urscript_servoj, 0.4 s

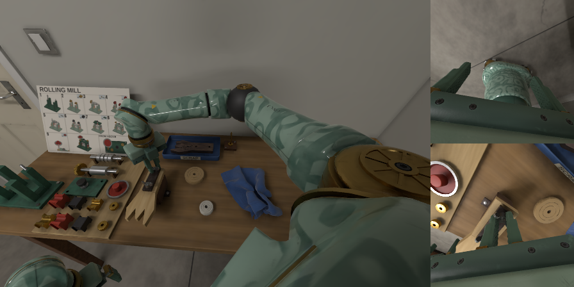R joints 89 33 -90 86 -129 103 -157, 535 -175 933, 0 0 -100, -3 -100 0, 15. L joints 13 -6 -16 106 56 -148 75, 391 129 779, 0 0 -100, 0 -100 0, 110. Torso joints 330. Base. Head -46 42. Camera 128 -60 1373, 52 -53 -67, -72 -70 0
servoj([1.5506, 0.5785, -1.5656, 1.5004, -2.2439, 1.7928, -2.7427]) # right
rq_move(220) # right
servoj([0.2254, -0.0983, -0.2836, 1.8420, 0.9752, -2.5790, 1.3119]) # left
rq_move(0) # left
set_torso([0.330])
set_base([0.000, 0.000, 0.0000])
set_head([-0.8009, 0.7307])

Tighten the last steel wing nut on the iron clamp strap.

servoj([1.5484, 0.5808, -1.5611, 1.5019, -2.2474, 1.7971, -2.7121]) # right
rq_move(237) # right
